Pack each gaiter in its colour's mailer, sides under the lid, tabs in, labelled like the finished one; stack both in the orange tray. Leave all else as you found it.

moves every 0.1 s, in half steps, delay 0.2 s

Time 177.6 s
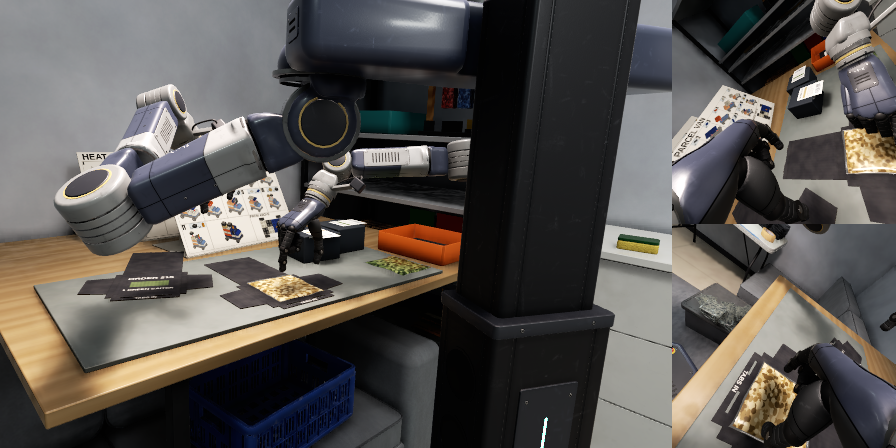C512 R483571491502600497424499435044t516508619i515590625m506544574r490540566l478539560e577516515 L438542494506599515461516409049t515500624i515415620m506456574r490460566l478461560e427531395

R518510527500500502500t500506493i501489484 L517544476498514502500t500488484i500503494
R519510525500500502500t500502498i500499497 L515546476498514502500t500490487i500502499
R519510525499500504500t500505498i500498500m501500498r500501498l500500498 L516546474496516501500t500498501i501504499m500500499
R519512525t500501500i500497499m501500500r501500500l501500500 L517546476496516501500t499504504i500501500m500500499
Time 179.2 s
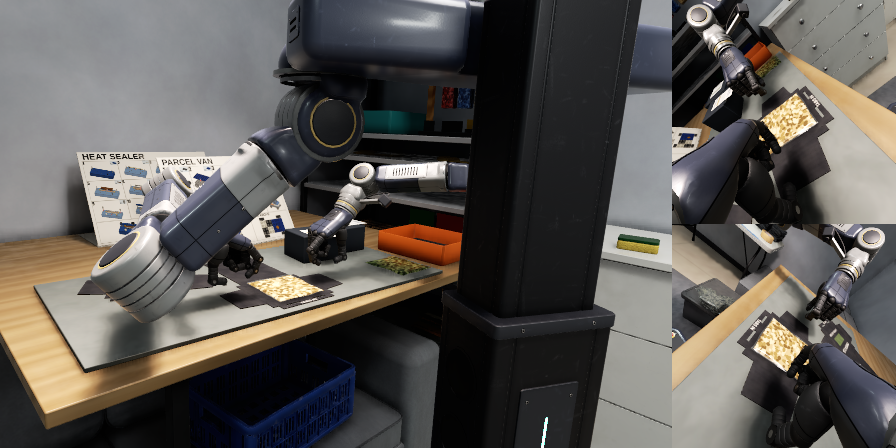C512 R497580514495600495424493435025t516519606i516575608m506543574r490540566l479539560e590524514 L451580475506600505425508435026t517481607i516425607m506456574r490460566l479461559e442547384

hold
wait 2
L504500499500500502500
hold
L504502499
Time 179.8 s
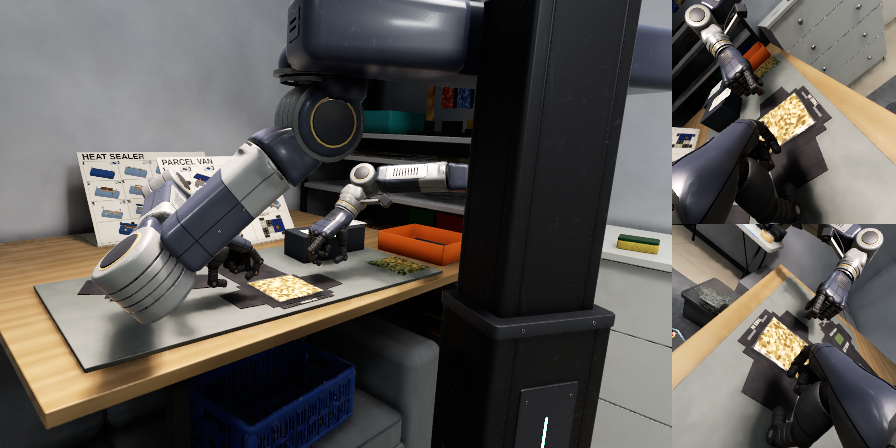C512 R497580514495600495424493435025t516519606i516575608m506543574r490540566l479539560e590524514 L451580475506600505425508435026t517481607i516425607m506456574r490460566l479461559e442547384

hold
hold
R500516498 L502516498
R500532498 L502532498
R501538496e492510497 L502538500e504504503
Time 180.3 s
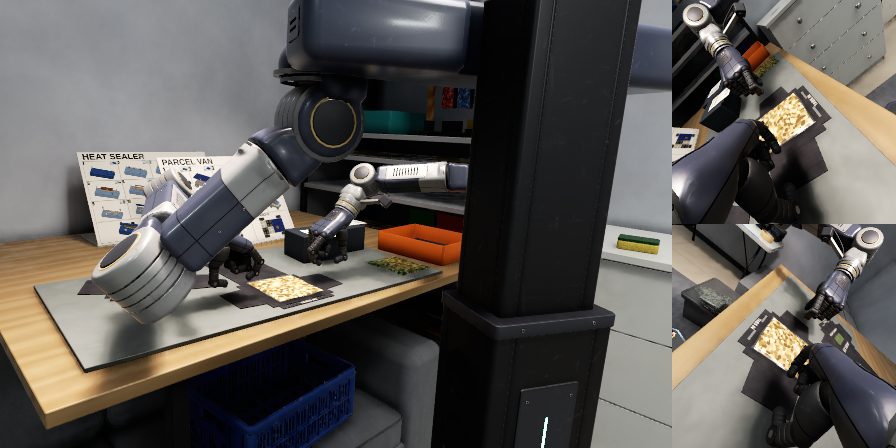C512 R497580514495600495424493435025t516519606i516575608m506543574r490540566l479539559e590524514 L451580475505600505425507435026t517481607i516425607m506456574r490460566l479461559e443547384

R500536498e494506497 L502536502
R500526498 L502524500500500500500
R503516496 L504514499
R502510498 L502512498
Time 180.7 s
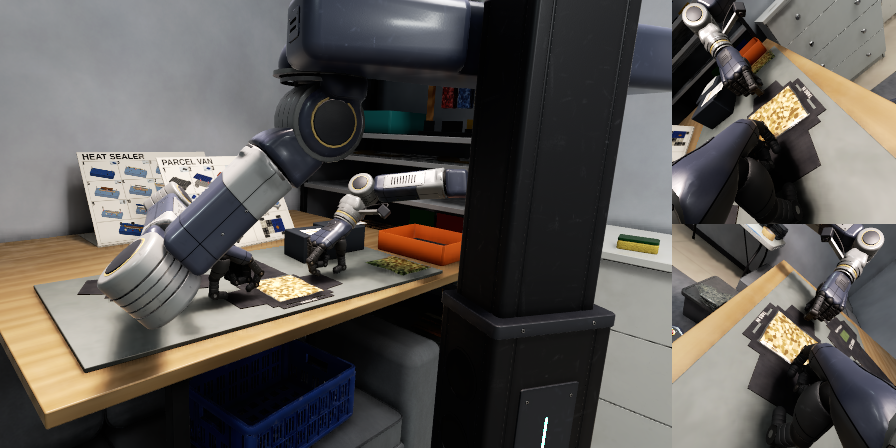C512 R496588514495600495424493435025t516519606i516575608m506543574r490540566l479539560e588527513 L451588475506600505425507435026t517481607i516425607m506456574r490460566l479461559e444549384

R502510498 L502510498
L502508498
L502508500
hold
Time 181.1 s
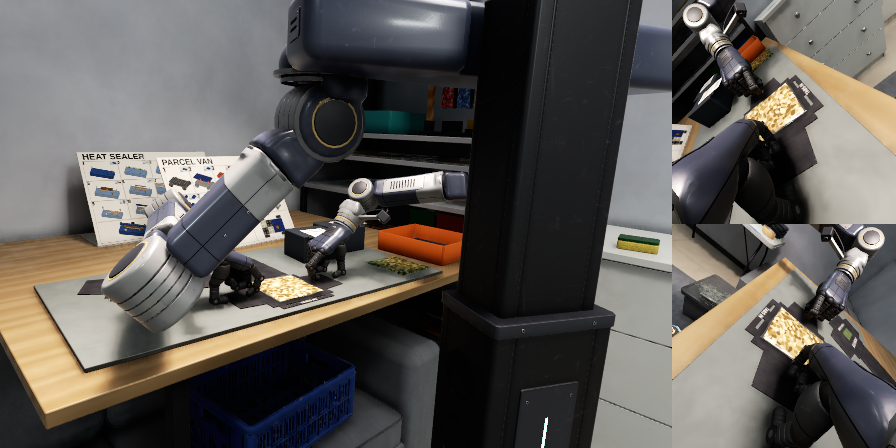C512 R496589514495600495424493435025t516519606i516575608m506543574r490540566l479539560e588528513 L451589475505600505425507435025t516481606i516425607m506456574r490460566l479461559e445549384

Rt500499501
L504508501
R497506495 L508508503t500501501
R491506491 L513506508
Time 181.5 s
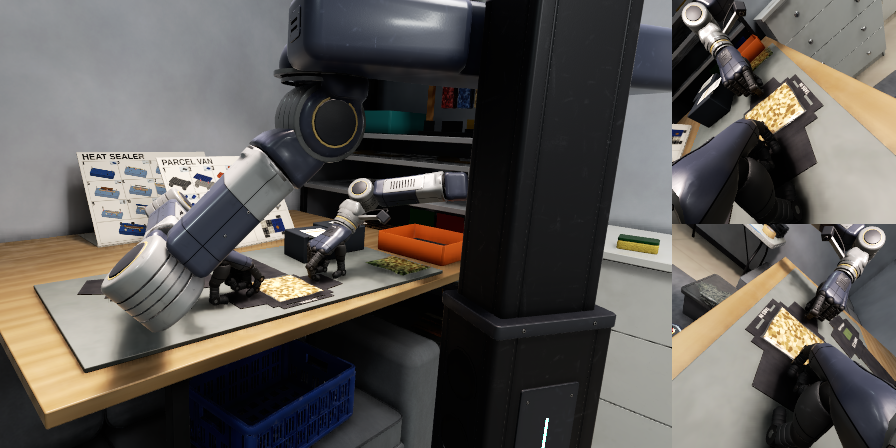C512 R496589514495600495424493435025t516519606i516575608m506543574r490540566l479539560e588528513 L451589475505600505425507434025t516481606i516425607m506456574r490460566l479461559e445549385

R489506488500498502500 L517506510
R491506489 L515508510
R493506491500500500500 L511508508500500500500
R493506491503500496500t500501500 L511506506498502502500
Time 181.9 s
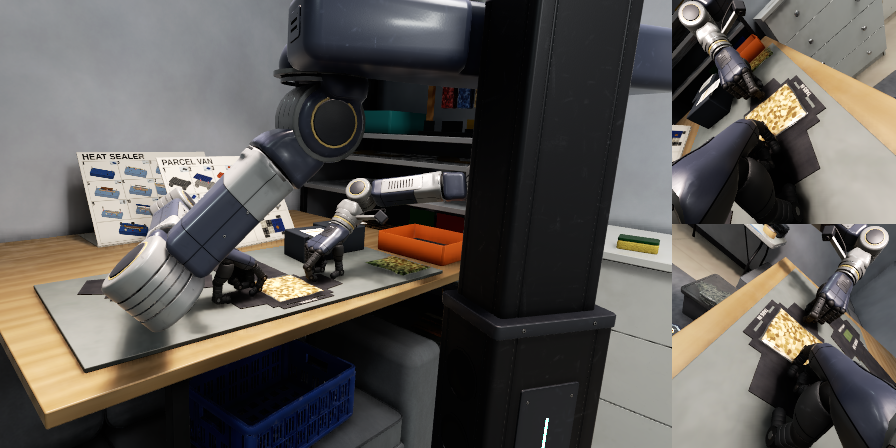C512 R494589513495600496425493435027t516517607i516575608m506543574r490540566l479539560e587528513 L452589476504600504425506434027t517483607i516425607m506456574r490460566l479461559e444550386

R493502491507500491500 L511504506493502505500t499498500
R493498491510500487500t500502499 L511498506488500511500
R495494491512500486500t500503498 L511494506488500514500t499496499
R497492492512498486500t499503500i501497500 L512492504490500515500t498497500i500503500r500500499
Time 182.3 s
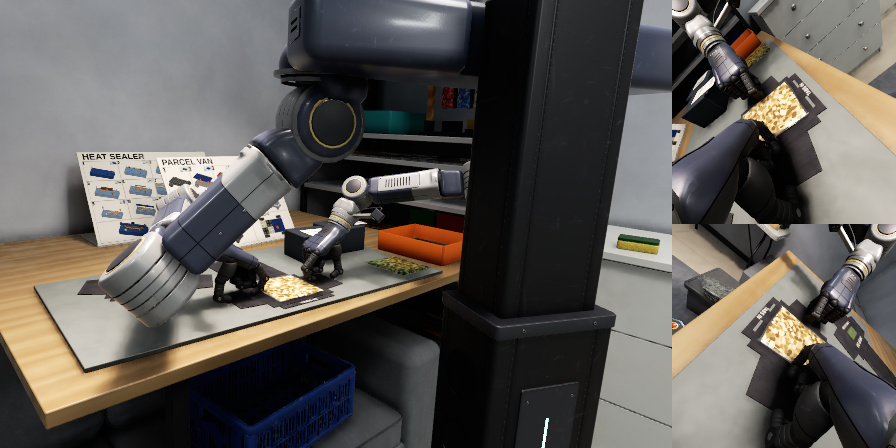C512 R494589512501600501424502435028t517516608i516574607m506543574r490540566l479539560e584525514 L453589477499600498425498434028t517485608i517425607m506456574r490460566l479461559e441548388

R497486490505498495500t499507499i501493498m500500497r500500497l500500498 L512486502495502505500t499492498i501508498m500500497r500500497l500500498
R495482489495500505500t499511499i501490497l501500497e501486504 L510482501503502494500t500487497i502512496
R495478491488500514500t500511498i501493498m500500497e514500502 L510478503512500488500t500487497i501508497m500500497r500500497l501500497
R493478489485500518500t500504497i499507502m500500503r500500502l500500502 L511478506517500482500t500496497i499492502m500500503r500500502l500500502
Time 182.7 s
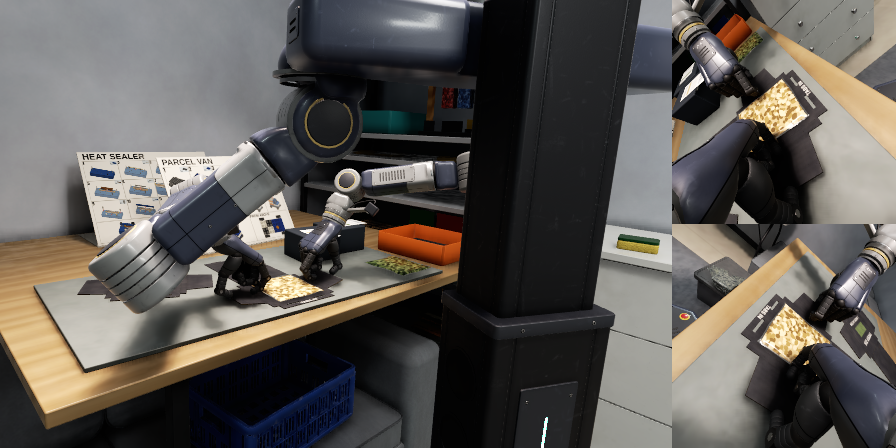C512 R494586512506600505424508435026t517515609i517568606m506543572r490540564l479539558e582521515 L453586477494600495424492435025t516485609i518433605m506456572r490460564l479461558e439546390

R495486489490500513500m500500503r500500502l500500502 L513486506t500496497m500500502r500500502l500500502
R495496491t500505496 L511496506505500495500m500500503
Rt500505497r500500501l500500501 Lt500495497r500500501
Rt500505497
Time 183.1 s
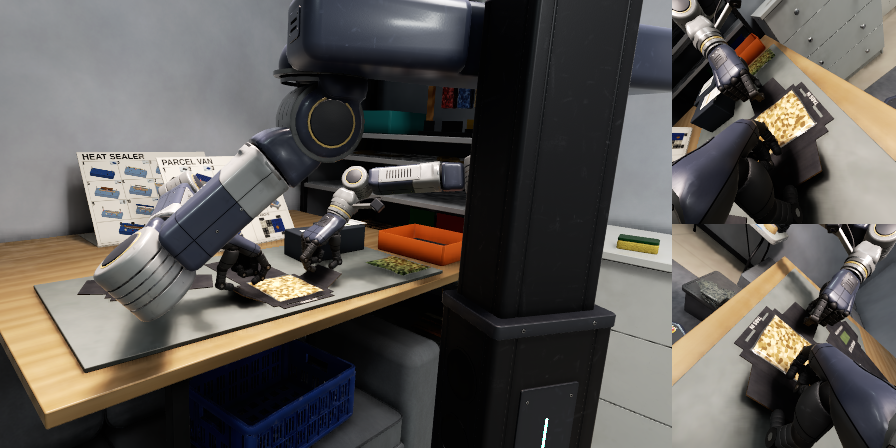C512 R493583512498600499424497435028t517516607i516574607m506543574r490540565l479539559e586523514 L454582478502600502425503434028t517484607i517425607m506457573r490460565l479461559e441548388

Rt500505497 L510504501500502498500t500495497
L512504504t500495497
R494496487493498505500 L515496506503502494500t500495498
R490488484490498511500 L517486508508500489500
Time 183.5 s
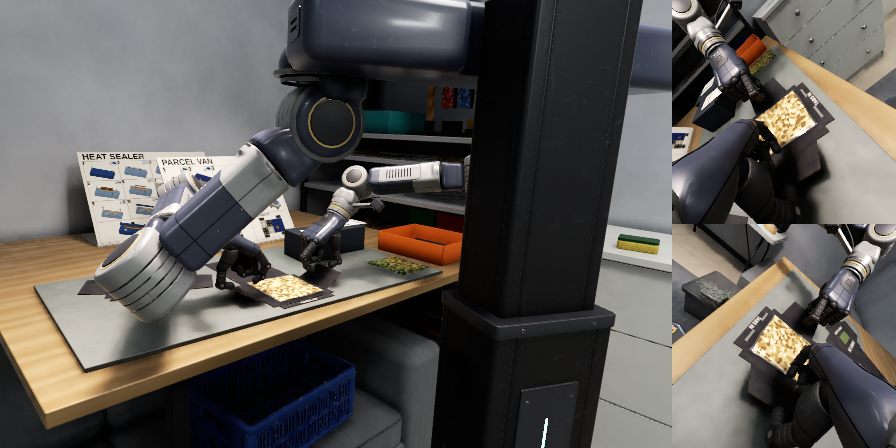C512 R493582512498600499424497435025t517520605i516575607m506543574r490540566l478539560e586523514 L454582478502600502425503434025t517481606i517425607m506457574r490460566l479461559e441548388

R486486482491500509500t499502499 L521484511508500489500
R483488477495500505500t499501499 L524488513t500499499e493496509
R481492477495500505500t499500500 L526492516505502495500
R481496479490500511500 L524496515510500489500t501501500
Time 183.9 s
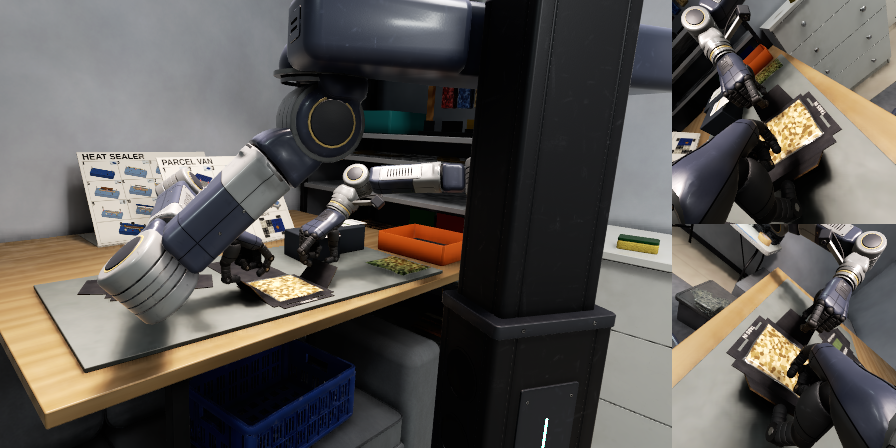C512 R490578509492599494425490435023t517521605i516575607m506543574r490540566l478539560e586524514 L457578480508599506425510435023t516478605i517425607m506457574r490460566l479461559e441548389

R484498482486500516500t500498501 L522498515515500482500t500502501
R488492486481500522500 L517494510519500478500
R491494489478500525500t500498501 L515494508522500475500t499502501
R491498489478500529500t499498501i500498500 L515496508524500473500t499502501i500501500
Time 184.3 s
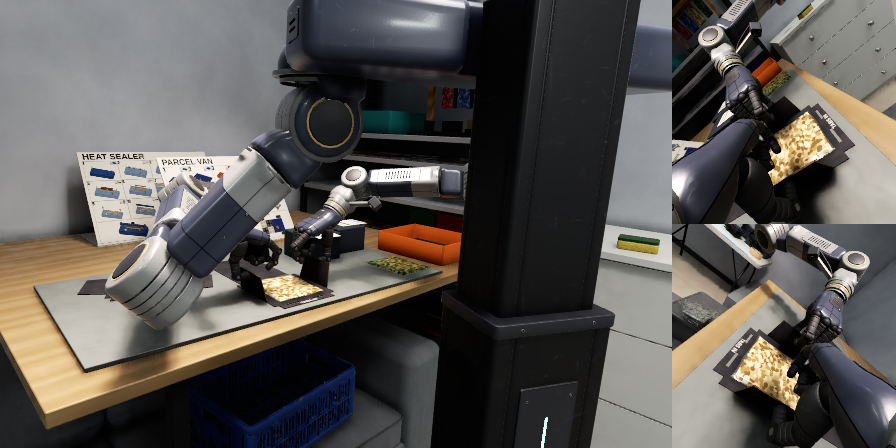C512 R486577505481597483427475437024t516520605i516575607m506543574r490540566l478539560e586529512 L461577484519597516427525437024t517480605i517425607m506457574r490460566l479461559e446552389

R492506487482496530500t499501500i500497499e503538480 L513504510518496472500t499499501i500502500
R494514487488492529500t500507499i501492498m500500498r500501498l501500498 L511516510512492471500t500493499i501508498m500500497r500499498l500500499
R492518487492488529500t501506499i501495498m500500497r500500497l501500497 L511520512506490471500t501494499i501506499r500500497l501500497e532522504
R490520483496486530500t501503500i500498500m500500497 L514520514504486472500t500497500i500503500m500500497e529518506
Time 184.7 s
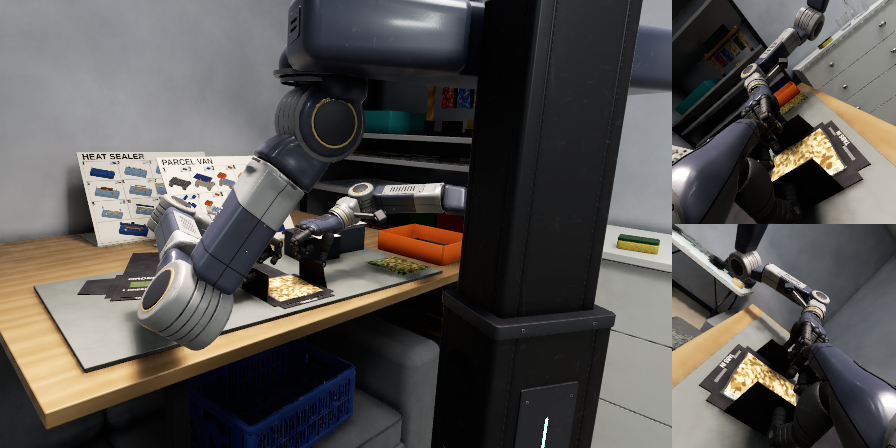C512 R483577502462587470437452440022t515520606i517571607m506543574r490540566l478539559e587539507 L464577487538587531437549440022t516480606i517428607m506457574r490460565l478461559e455560389

R490520483499488524500t501498501i499504502m500500502r500500502l500500502 L514520514501486476500t500502501i499496502m500500502r500500502l500500501
R492518485501488518500r500500502l500500502 L512518512499488482500t500503501r500500502l500500502
R514506504503490510500t501497501 L491506493497492490500t500504501
R544488530503496505500r500500501 L460488466t501503501r500500501l500500501
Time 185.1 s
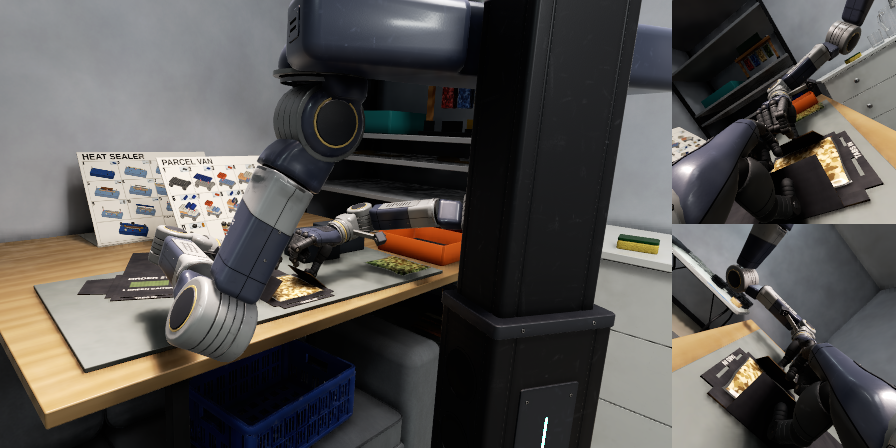C512 R480580499450578464453440435020t516522606i517572608m506543573r490540565l479539559e582544503 L467580490551578536453560435020t516477606i517428608m506457573r490460565l479461558e462564390

R560478547504498501500t500498501 L442478452496498499500
R564476549504498499500e538478519 L440476449496498501500e471474476
R562488547508498497500t499500500e536476519 L442488450492498503500t500499500e467472475
R559504542517496496500 L446504454483496504500e467472479
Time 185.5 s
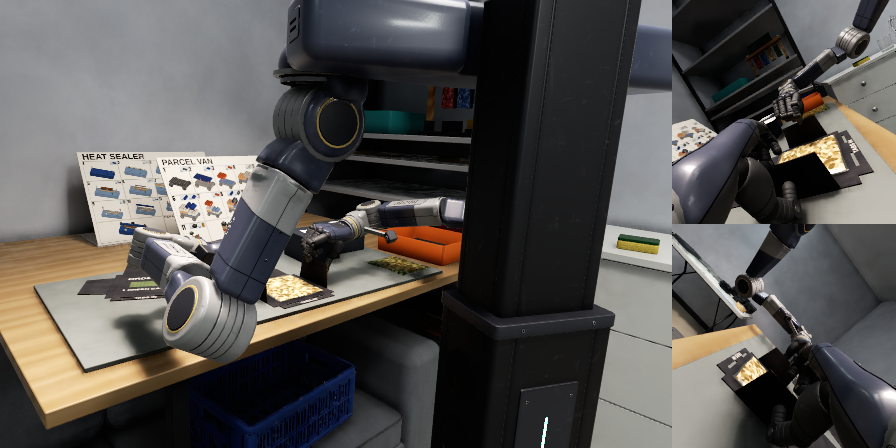C512 R491576508449579465456441433023t517520607i517573608m506543574r490540566l479539559e589542505 L456576481551578536456559433023t517480607i516427608m506456574r490460566l479461559e460561386

R542522530519498493500 L462522468479498507500
R524538515518502488500t500501500 L480538483480502513500
R509532505514502490500 L495532493486504510500
R504514501 L501514496
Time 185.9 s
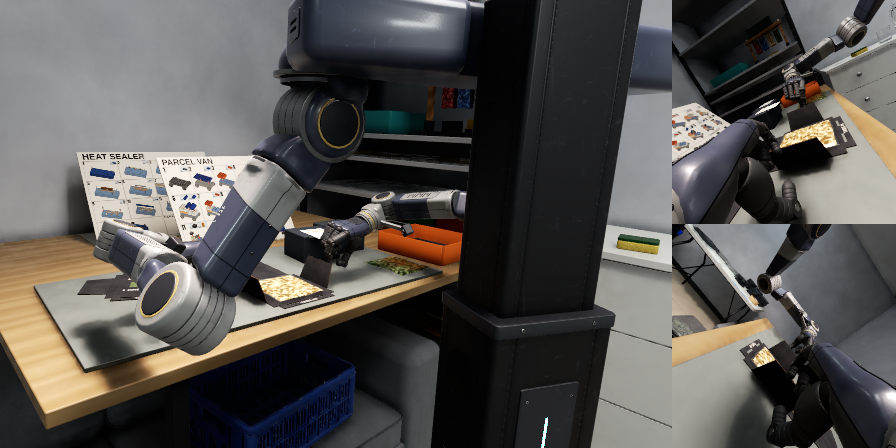C512 R500581515454585475453453425022t516521607i517573608m506543574r490540566l479539559e595540507 L447581474546585525453547425022t517479607i516427608m506456574r490460566l478461559e454556383

L502504498
L502502498
hold
hold
R484502484505502497500 L522502515495502505500
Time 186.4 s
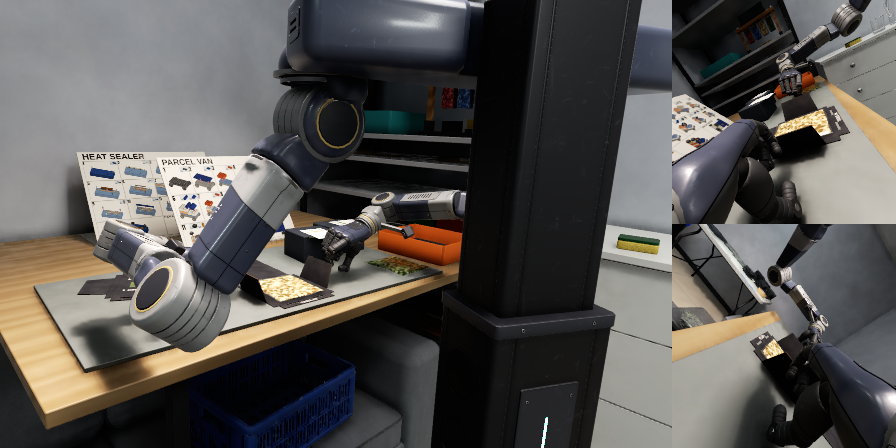C512 R500582515456587477452456424022t516521607i517573608m506543574r490540566l479539559e595540507 L446583473545587522452544424022t517479607i516427608m506456574r490460566l478461559e453556383

R468502469509504493500 L540502532491504509500
R464502467512504489500 L544500534490504511500
R466504469514504490500e488482511 L540502530488502511500e476488515
R468508471516504488500 L537508525486504512500
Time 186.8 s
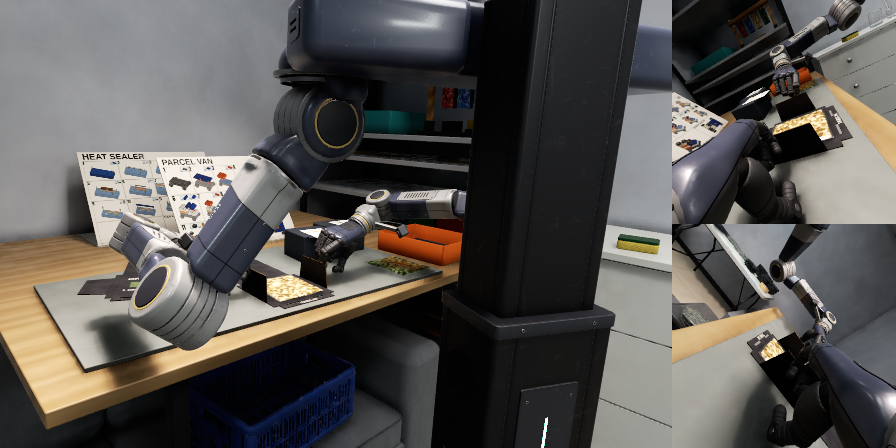C512 R495583511460590483448463423022t516521607i517572608m506543574r490540566l479539559e593539507 L452583479541590516448537423022t517479607i516427608m506456574r490460566l478461559e452556385

R472514472516506488500 L533514523486504514500
R475518476512504489500 L529518520488504511500
R480518481509502493500 L524518517491502507500i500500499
R488522488 L517520510
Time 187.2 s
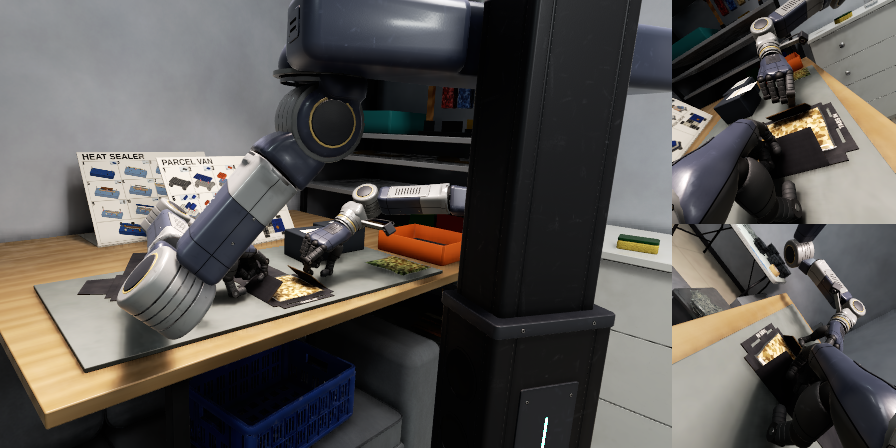C512 R488585505468594494443476421022t516521607i517572608m506543574r490540566l479539559e589536509 L459585484533594506443525422022t517479607i516427608m506456574r490460566l479461559e447553389

R493522491502502498500i500501500 L511522506498500502500
R497518492 L510516503i500499501
R497512492500500500500i499503503 L511512506500502500500
R495508491i499504503 L513508508i500498503
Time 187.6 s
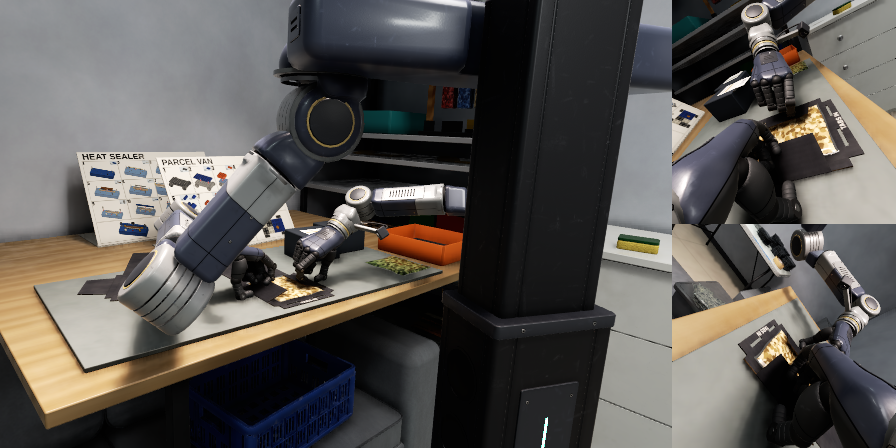C512 R486588503469595497442479422020t516521607i517570605m506543574r490540566l479539559e587537508 L461588485531595503443522421022t517479606i517429605m506456574r490460566l478461559e446554391

R493504491i499505504 L515504508t499499500i499497503
R493502491502500498500 L517502508500502502500i499496504
R495500493504500499500i499505503 L521502511497502504500i499495503
R510500503t500501499e505486509 L531502521t499497499i499494503
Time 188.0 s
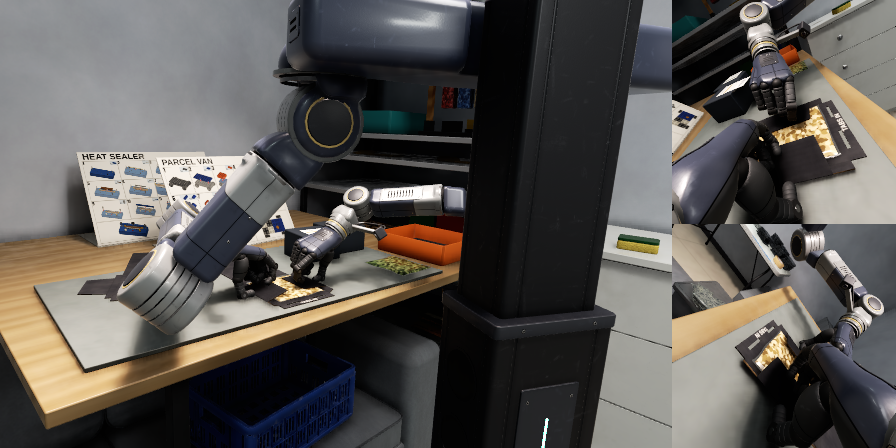C512 R484588502470595498442479422023t517520607i517573608m506543574r490540566l479539559e586537508 L462587486530595503442521421022t517481607i517430606m506456574r490460566l479461559e445554392

R522500513t499502499 L543504528i499494503
R515500508500500498500i500501500 L537502523498500500500t500495498
R501500496503500496500t499503499i500503500 L526500514
R493500489t499512497i501493498m500500498r500501498l500500499 L517502508498502502500t501495498
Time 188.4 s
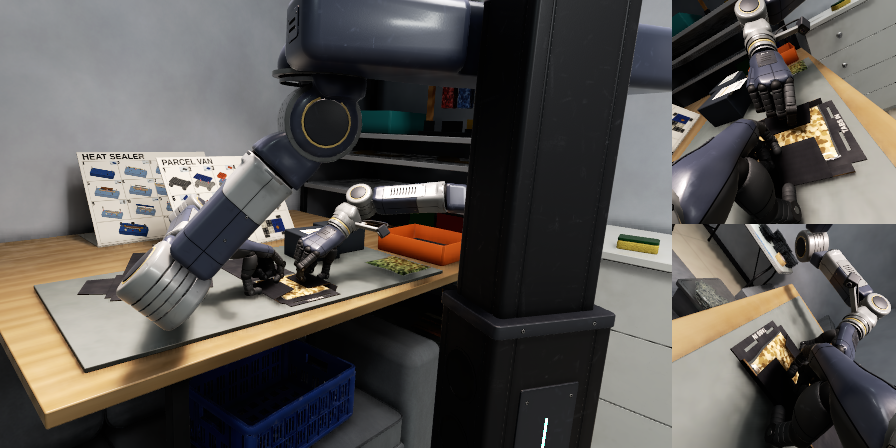C512 R488587505471596499441481422026t518519607i516576609m506543574r490540566l479539559e589535509 L467587491529596501441518421025t515481608i516427608m506456574r490460566l479461559e444554396

R492498485t500520494i502485495m500500497r500500497l501500497 L515502506t502494497
R492498485t500524492i503482493m500500497 Lt501496498i500503498
Rt499521493i501492497m500500497r500500497 L514502504t501494498i501506497m500500498r500500498l500500499
Rt499503499i499509503m500500502r500500502l500500502 Lm500500497r500500497l500500497
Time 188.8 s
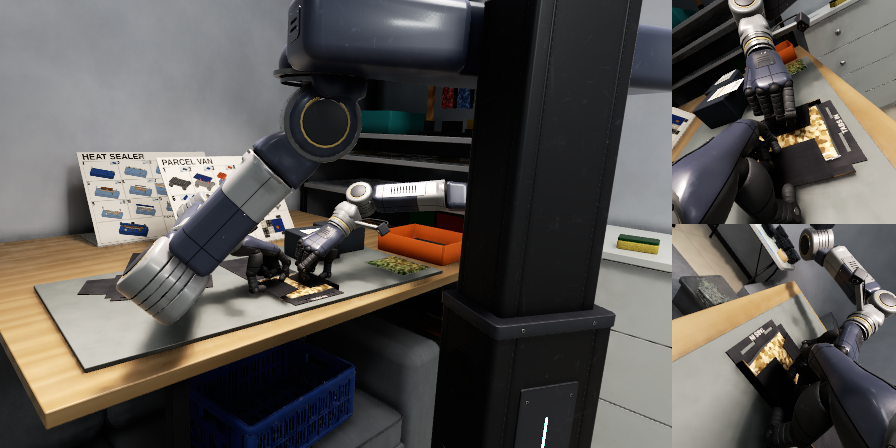C512 R487587506472596501440484422020t519519607i518563605m506544572r490540564l479539557e588534510 L467587491527596499440516421026t516482607i516425609m506456574r490460566l478461559e443553398

Ri498512504m500500502r500500502l500500502 Lm500500497
Rt498497501 Li500502500m500500497r500500498
Rt498497502m500500502r500500501l500500502 Lm500500497r499499498l501499498
Rr500500501l500500501 L506500501502498498500e496496499
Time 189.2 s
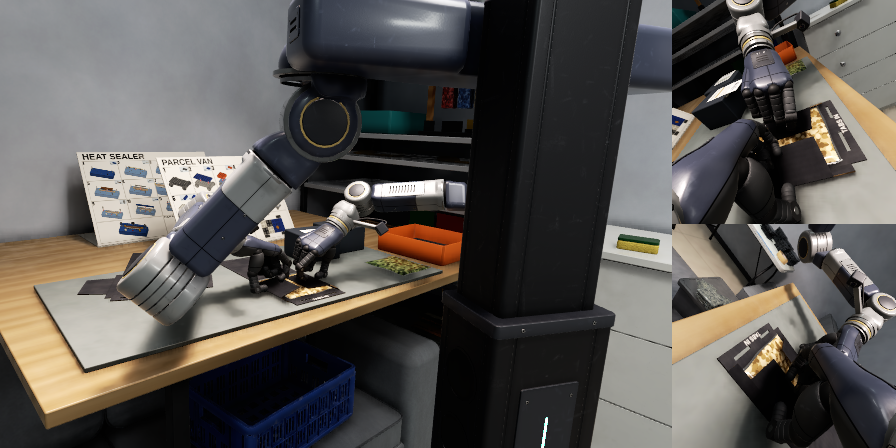C512 R486586504472596501441483421021t518522605i517572607m506543573r490540565l479539558e588534510 L468587492528596499441517421022t515481606i517431606m506456571r491460563l478461556e443553398

R506496503489496509500 L504490501512496489500m500500497r500499498l500499498
R507486505479494517500t498499502 L501478496523494481500t501497499i500499500r500499498
R511480508475494521500 L495474491525496483500t501499500i500498501
R515478508478496515500 L490472484521500493500t501498500i500500501m500500501
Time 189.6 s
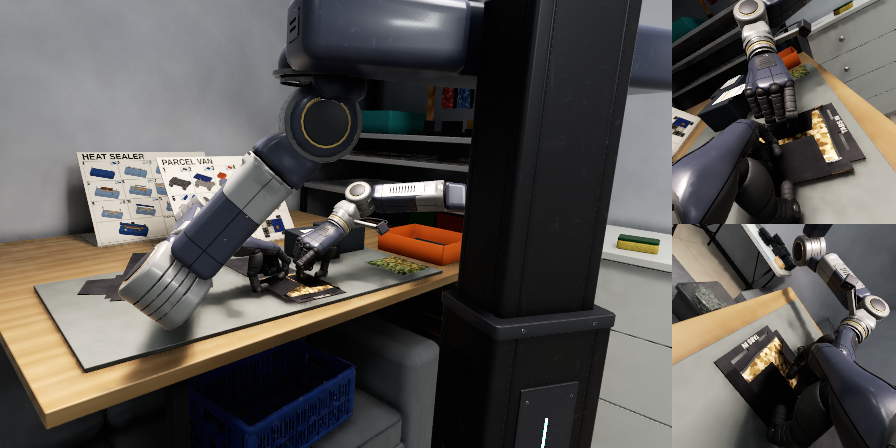C512 R486584504466594493444474422022t516520607i517572607m506543574r490540566l479539559e588536508 L468584492535593508444528422018t516478606i517432606m506456567r490459561l478460554e447556394

R518476515486506498500 L483472477513510508500t500502501i499496501m500500506r500501503l500501503
R521474523495516481500t500497499i499504500 L475472474505516523500t500504500i499494500
R518470527500518474500t499490507i498513511e508450527 L464480501498514526500m500500506
R511466524502516472500t500487514i498517518 L455490536497510524500t500503500r500500502l501500502
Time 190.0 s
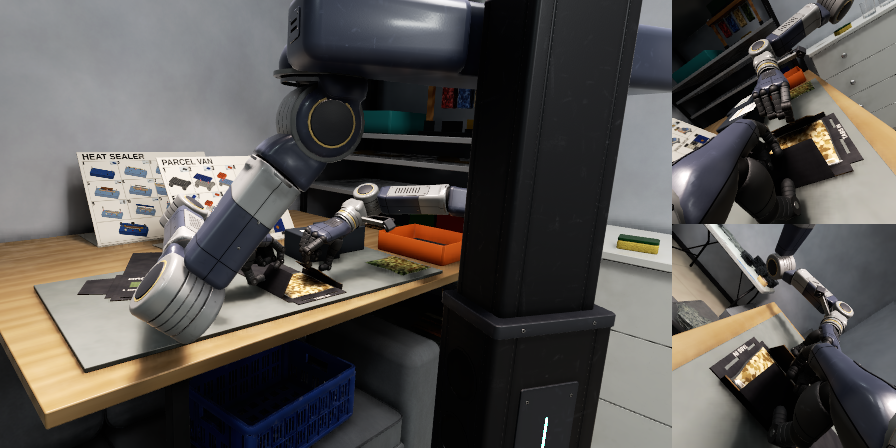C512 R490579507466593484440466427024t515520607i517573607m506543574r490540566l479539559e591536509 L464578488531594516438533429021t516479606i517428607m506457571r490459562l478460556e448555390

R496456516506514471500t500486516 L450498566496504518500r500500502e434454570
R477450507510510469500 L448504584496498514500r500500502l501500502e442454583
R457458492514508474500t502495504i501501502 L447506590496496512500r500500502e455458589
R443472476513506480500 L447508588496496512500e467458592
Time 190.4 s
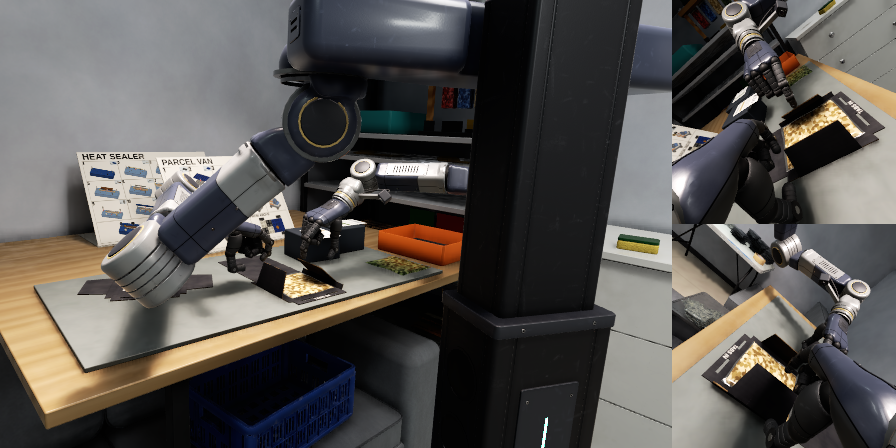C512 R489569511487599491427484433048t515504624i514591625m506543574r490540566l479539559e586522515 L452577501518598512432521430026t516482606i516425607m506457574r490459565l479461558e434545404

R431490460510502485500 L447508588496496512500e475456593
R429504456508500489500t499500500 L452506582498496512500e484458589
R456508470t498500500 L471504550
R488502488502500500500 L492502515
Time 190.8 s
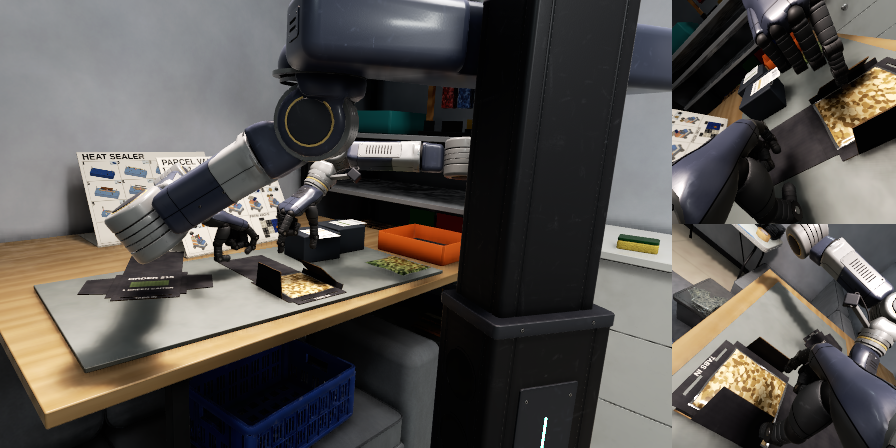C512 R475566505500600499425499434050t517502625i515591626m506543574r490540566l479539559e569513513 L440578520510599509432513428026t516482606i516425607m506457575r490459566l479461559e429537424

L502502498
hold
hold
hold
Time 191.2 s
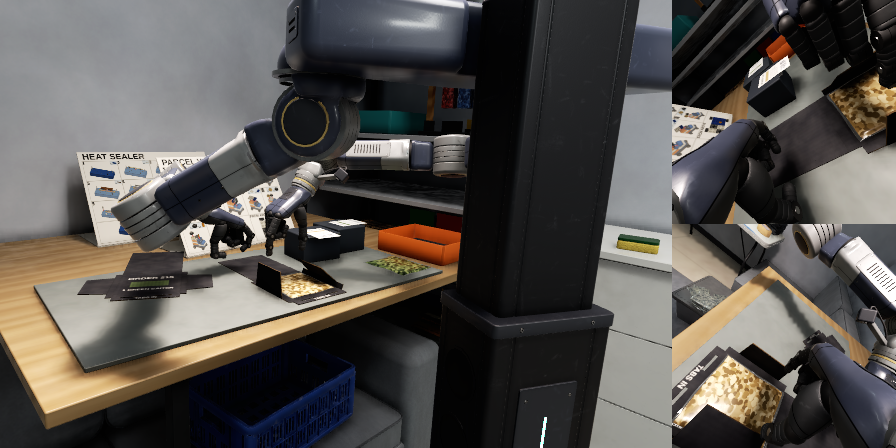C512 R473566503500600500424500434050t515502625i515591626m506543574r490540566l479539559e567513513 L439578522509599509432513428026t516482606i516425607m506457575r490459566l479461559e429536426

L500504498
R502502498 L500504498
hold
hold
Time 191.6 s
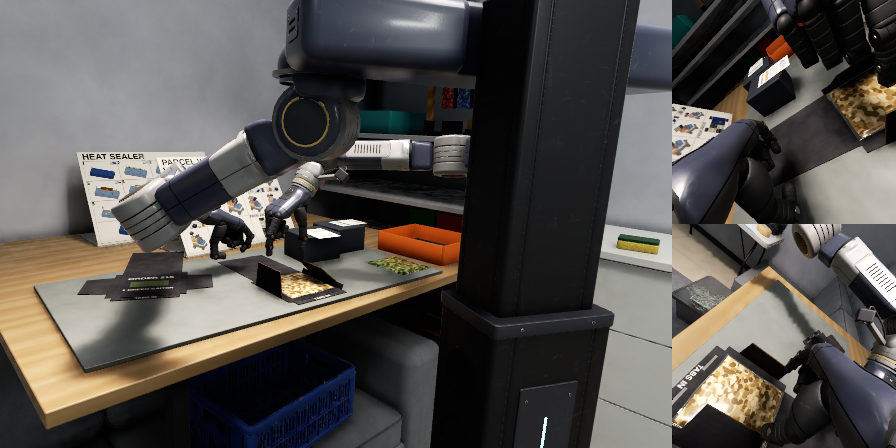C512 R473566503500600500424500434050t515502625i515591626m506543574r490540566l479539559e567513513 L438579522509599509432513428026t516482606i516425607m506457575r490459566l479461559e429536426

R515502510500502500500 L515498508
R524502517 L526498520500502502500
R520500513 L522498515
hold
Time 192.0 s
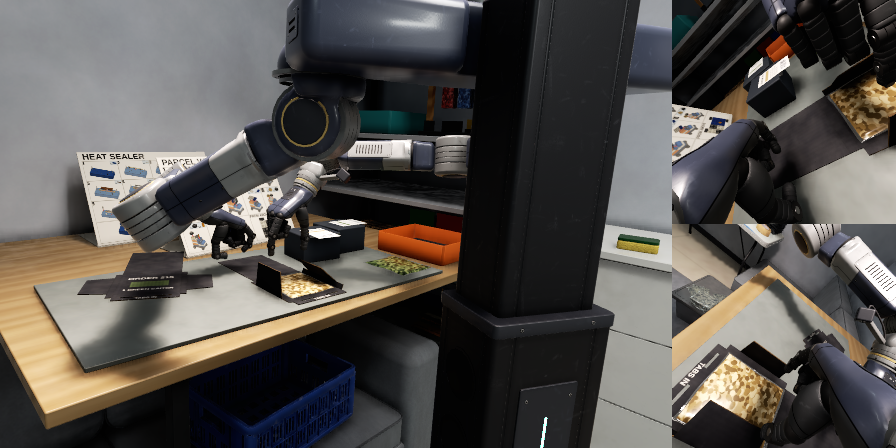C512 R475567505500600500424500435050t515502625i515591626m506543574r490540566l479539559e569513513 L441579524508599509432512428026t516482606i516425607m506457575r490459566l479461559e429536428

L502500498
hold
hold
hold
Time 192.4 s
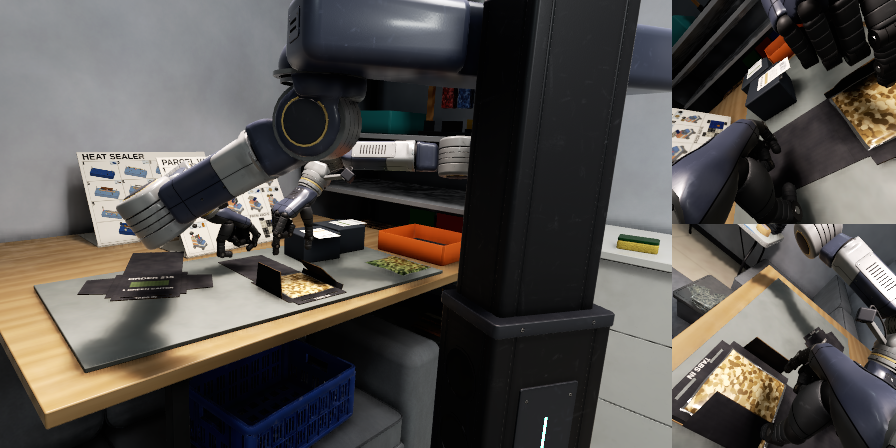C512 R476566506500600500424500435050t515502625i515591626m506543574r490540566l479539559e570513513 L442578525508599509431512428026t516482606i516425607m506457575r490459566l479461559e429536428

R504502501 L506500501
L506498501
hold
hold
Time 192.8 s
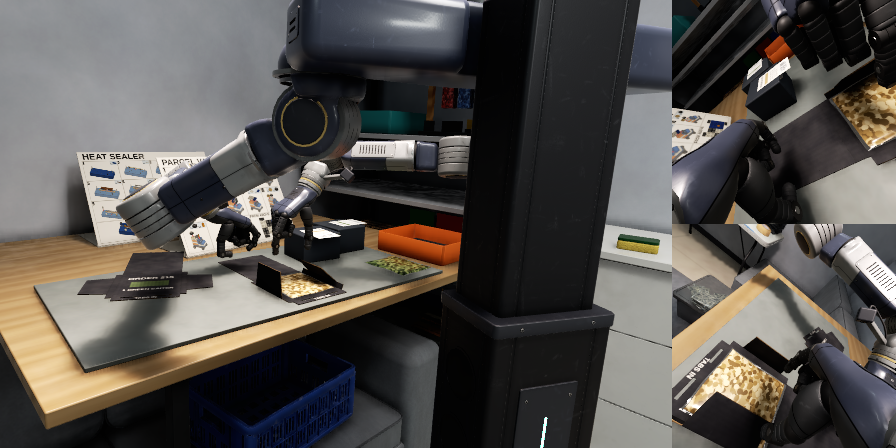C512 R476567506500600500424500435050t515502625i515591626m506543574r490540566l479539559e570513513 L442578526508599509431512428026t516482606i516425607m506457575r490459566l479461559e429536429

hold
R516492504499498506500t500503498i500496495 L502472498
R531486512496496512500t501508492i500490486 L505446497t500497500i500503501
R546492520491492519500t501512483i501488482 L506446483501498496500t500496499i500504499m500500499
R557504524488488527500t501510485i501490487e568538503 L511460463503498490500t500498500i500502500m500500499e491496466
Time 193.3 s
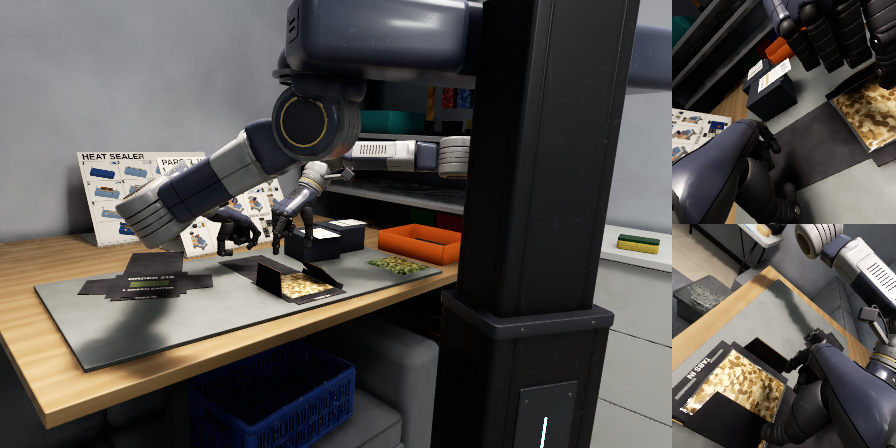C512 R478565507497600499425497434046t515504624i515588623m506543574r490540566l479539559e574515514 L442574525508599509431512428026t516482606i516425607m506457575r490459566l479461559e428534428

R563510525488488531500t500510489e571544498 L516482431507496481500t500496499i500504499r500500499e502524430
R563510527488488531500t499503496i500497499e564546491 L519500404510492473500t500500501i500500501m500500501r500501500e522552402
R563510527486486528500t500504499i500497500 L521506394510492469500t500498500i500504500m500500499r500500499e541564395
R565512527486486528500t500503499i500497499m500500499 L523508392510494469500t500502501i500498501m500500501r500500501e556564401
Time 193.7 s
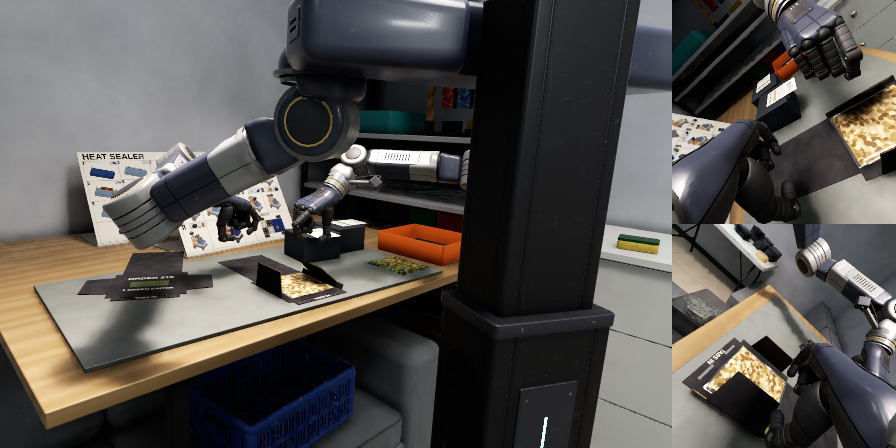C512 R489566512477597490433477430026t516518607i516575608m506543574r490540566l479539559e590525514 L445567515518597513435522427020t516477606i517429607m506457574r490459565l479461559e430540413

R565512529488488529500t500502500i500498500m500501500 L523510392510494469500e570560407
R561514529488488529500t501503499i501496499m500500499r500500499l500500499 L524510398510492469500t500502500m500500501e580554418
R547520523491490521500t501500500i500500501m500500501r500500501l501500500 L522514414508494475500e573542439
R532530515496494512500t500501499i500497499m500500499r500500499 L515522433502498482500
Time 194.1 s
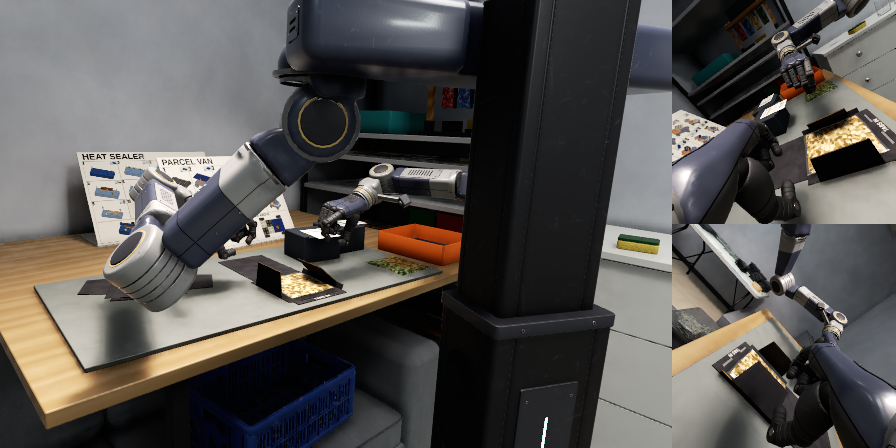C512 R502567518458588477447456427022t516521606i517572607m506544574r490540566l479539559e598534510 L450568492539589524447542426021t516479607i517428608m506457575r490460566l479461559e446554392

R515540506502498502500t500499500i500502500m500500501r500500501l500500501 L509538463497500492500
R506548501507500495500 L504552486494502501500
R500552500507502493500 L501556496493504505500
R500550500507502495500 L502554498493504507500
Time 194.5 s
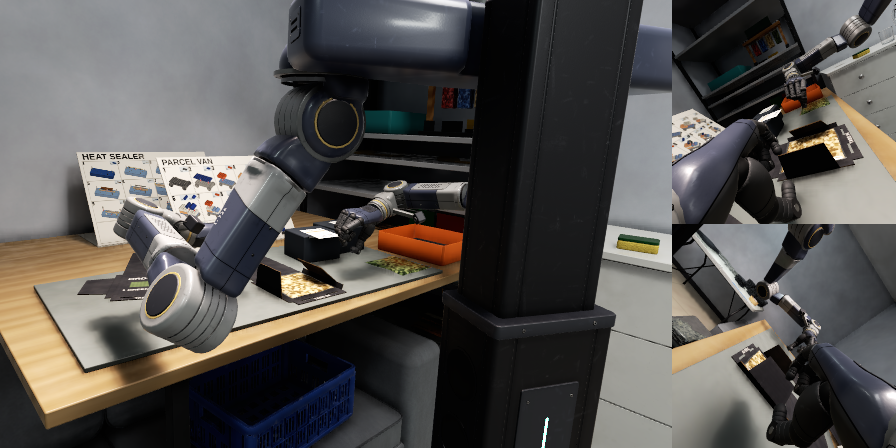C512 R508574521453584474454451426021t517522606i517571607m506544574r490540566l479539560e598537508 L454574480547584527454549426022t516479606i517427608m506457575r490460566l479461559e456559387

R502530498505502497500 L502534498
R502510498 L502510498498500502500
hold
hold
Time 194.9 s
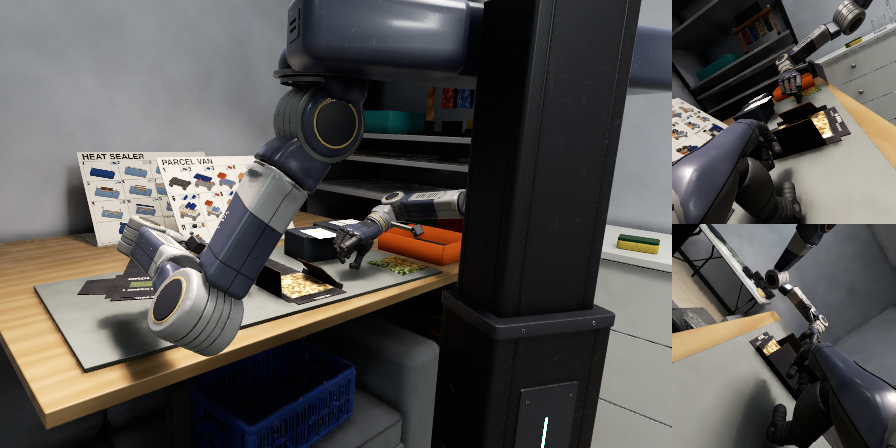C512 R507583521455587478451456425022t517521606i517573607m506544575r490540566l478539560e598539507 L453583480545587522451545425022t516479606i517427608m506457575r490460566l479461559e457560388

L502502498
hold
R493500491502500498500 L511502506498500502500e490492501
R475500474507502495500e499492506 L529502520493502505500
R465502465511502491500e497490506 L540502530491504509500
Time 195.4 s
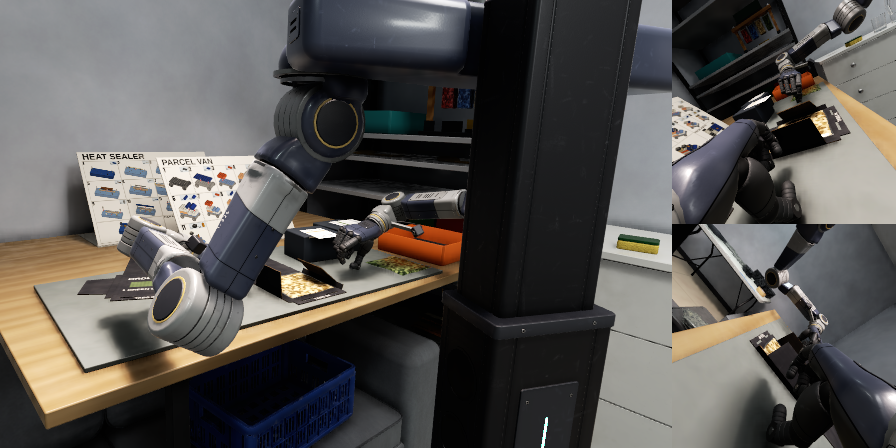C512 R507583521456587478451456425022t517521606i517573607m506544575r490540566l478539560e597539507 L454583480544587522451544425022t516479606i517427608m506457575r490460566l479461559e456559387

R464502467514504490500e495490505 L540500530488504511500
R466504471514504490500e493488507 L537504527486502512500
R470510472516504488500 L535510525486504514500
R473516474514504490500 L531516523486504512500
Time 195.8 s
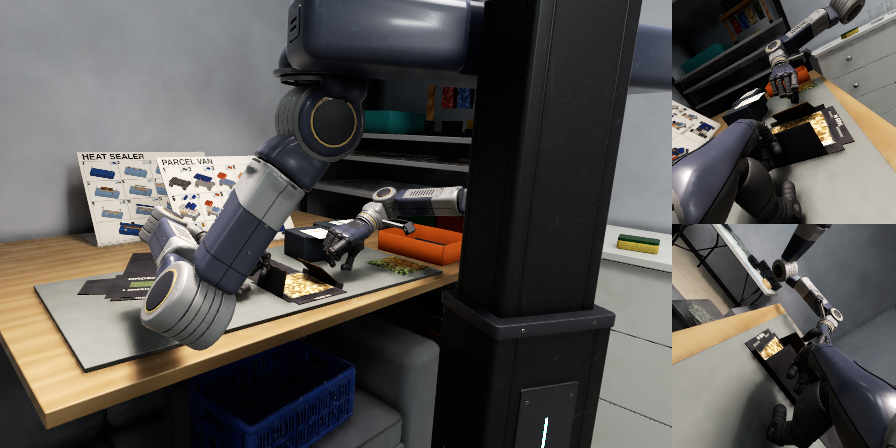C512 R500583515462591487446466423022t517521606i517573607m506544575r490540566l478539560e596537508 L461583486539591513446534423022t516479606i517427608m506457575r490460566l479461559e451558391

R477518479509504491500 L526518518491502509500
R484520484507502495500 L520520513495502505500
R491522491504502499500 L515522508497502504500
R493518491i499500501 L511518506i499500500
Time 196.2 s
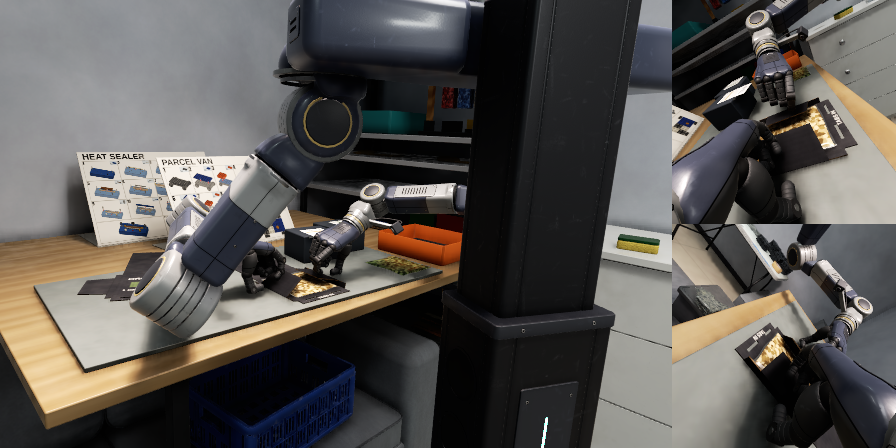C512 R494586510469595496442478422022t517521606i517573607m506544575r490540566l478539560e593536508 L467586491532595504442523422022t516479606i517428608m506457575r490460566l479461559e448557396

R491512489 L510512503500500500500
R489510488502500498500 L510510503i499498501
R489510490503500496500i499504504 Li499497502
R491510489503500496500t499501500i498505504 L508508503i499496502
